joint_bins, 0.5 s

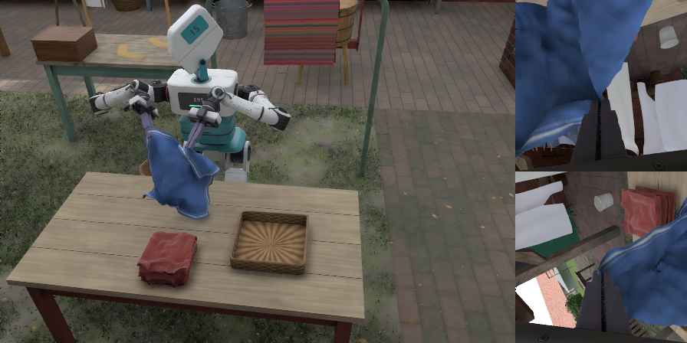R joints 99 41 -65 111 60 -67 -11, 589 -71 1184, 82 42 -38, -53 33 -78, 2. L joints 93 36 -61 109 52 -80 52, 607 89 1156, 85 -27 -45, 29 96 -1, 2. Torso joints 276. Base. Camera 1974 600 2106, -79 -14 -60, -15 99 -3

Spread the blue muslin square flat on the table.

166 92 123 87 164 83 82 1 103 151 132 149 131 163 110 0 128 128 128 128
